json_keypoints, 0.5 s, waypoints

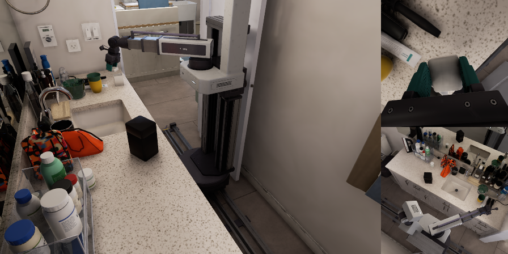R 531 -388 101, 23 -22 -95, -69 -73 0, 49. Base. Camera 737 1310 698, -36 -75 -56, -90 43 0
{"arm": {"points": [503.5, -361.9, 214.9, 555.0, -362.9, 101.1, 507.5, -413.3, 101.1]}, "base": [0.0, 0.0, 0.000]}

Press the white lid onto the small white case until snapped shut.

{"arm": {"points": [481.3, -323.3, 215.4, 531.6, -310.1, 103.5, 510.8, -364.3, 102.8]}, "base": [0.0, 0.1, 0.000]}
